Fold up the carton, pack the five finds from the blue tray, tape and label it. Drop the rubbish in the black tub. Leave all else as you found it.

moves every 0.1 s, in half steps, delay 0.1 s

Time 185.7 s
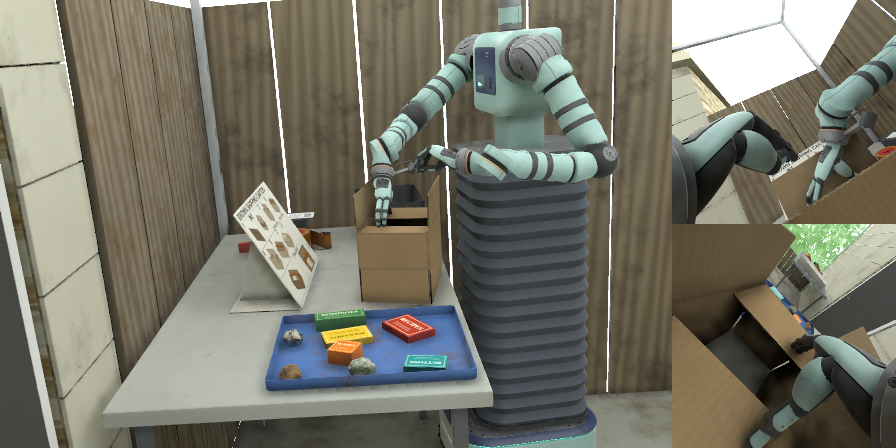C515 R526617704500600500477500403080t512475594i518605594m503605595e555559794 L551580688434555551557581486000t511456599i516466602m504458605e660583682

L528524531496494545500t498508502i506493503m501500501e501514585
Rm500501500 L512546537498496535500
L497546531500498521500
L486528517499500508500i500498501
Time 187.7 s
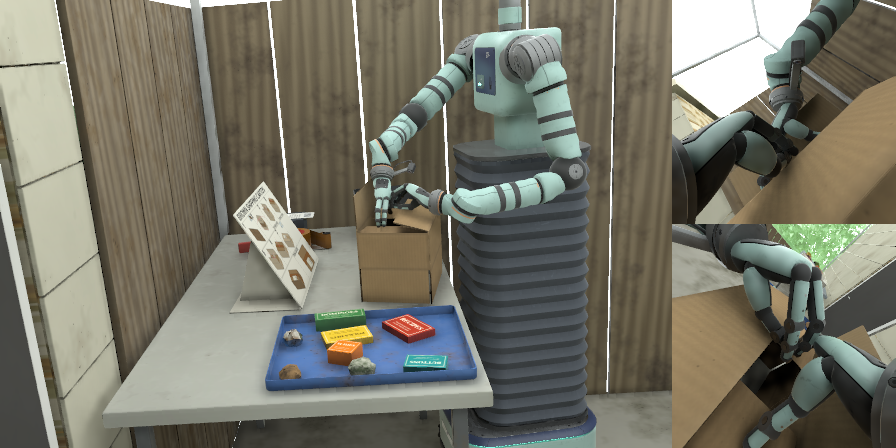C515 R526617704500600500477500403080t513475594i518604595m504605595e555559793 L532608702427556540548583473000t510459599i520459605m502456606e643591690

Ri500501499 L503492500502500499500t498498499
Rm500501500 L509458498503502503500t498500500i498503499
L517442496504500507500
L525440495505500509500t498497499i499503499
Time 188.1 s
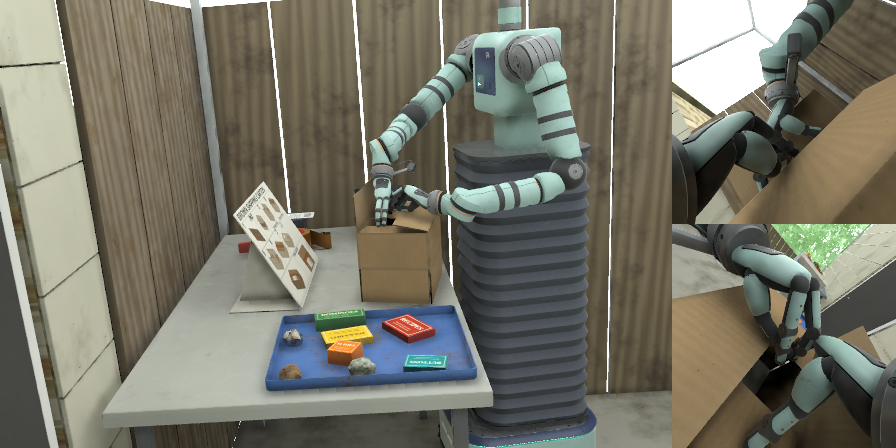C515 R526616704500600500477500403080t513473594i518605594m503605594e555559794 L532606702428557539550582472000t510460599i520462604m502457606e644590689

L522442498t498498499
Rt500500499 L514446501499500498500t498503501i500499501m501503499
L505462503499500496500
L503484503
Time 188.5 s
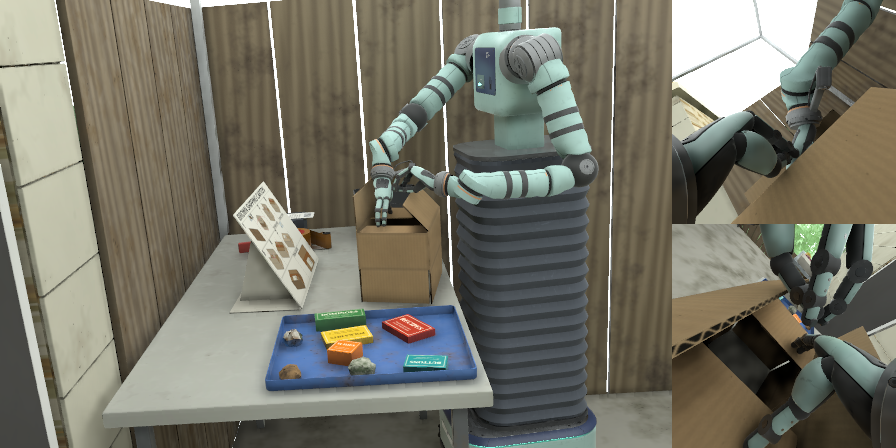C515 R526617704500600500477500403080t513473593i518605594m503606594e555559794 L536593701426555539548584473000t510460600i520463604m502457606e650587684

L501496502500500500500m501503498
Rt500503503i500498501m500499501 Lt498502500
Rt500506504i500496502m500498501
R500492503t500504504i500497502e491492505
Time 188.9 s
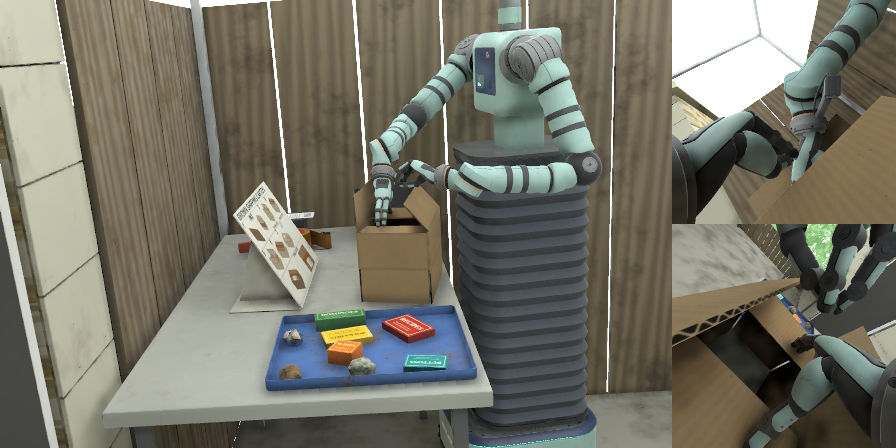C515 R526617704500600500477500403080t513473593i518605594m503606594e555559794 L537591701427556539549583473000t509462600i519462604m503457606e651586682

R500474503t500501500i500502499m500500499e478480511
R503448513t500496497i500505496m500502498e469476528
R507424528t500495496i500506496m500504498e463476549
R512420555
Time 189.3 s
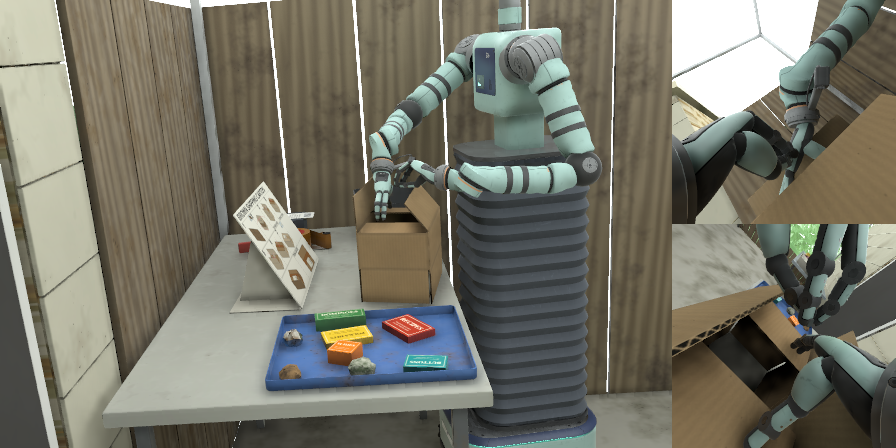C515 R526610705500600500477500403080t513474594i518605594m503606594e551556797 L537591701427556540549583473000t509463600i519462604m503457606e651587682

R520432583
R528442596t500499499 L490480506
R537448600 L471450509
R539452590 L448450512499500498500
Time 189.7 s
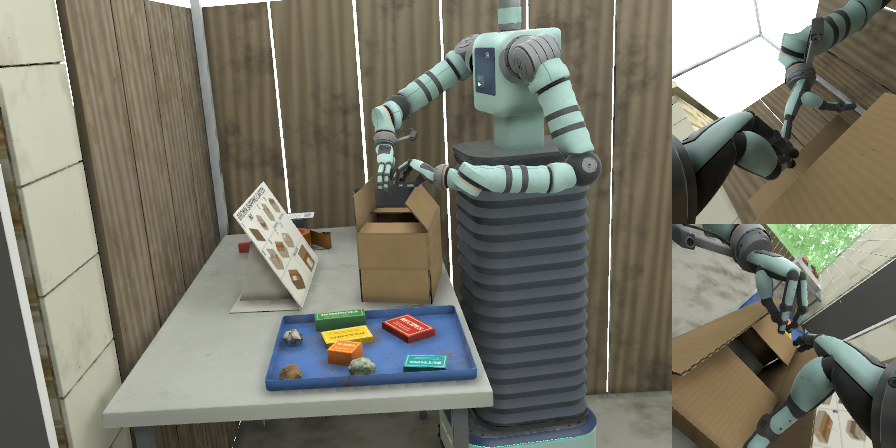C515 R530594720499600499477499403080t513470591i518609591m503609593e544553816 L535589701427556540549583473000t509463600i519462604m503457606e650586681

R538456570 L428476516
R527470542 L416496518499500498500
R513488518 L412502519497500497500
L419516518497500497500
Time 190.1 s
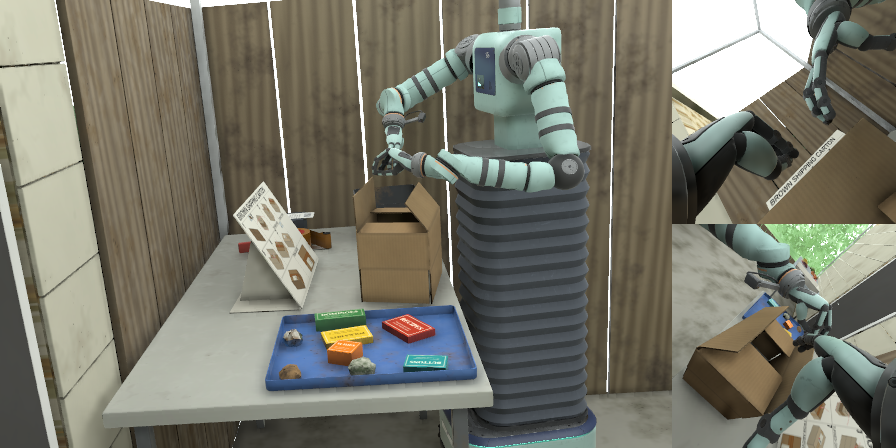C515 R538585735499600499477499403080t513470591i518609591m503609593e543550831 L521583705428557539550582473000t509463600i519462604m503457606e634586672

R501500502 L430536517
L462538508499498498500i500499500
L503526500
L526514494
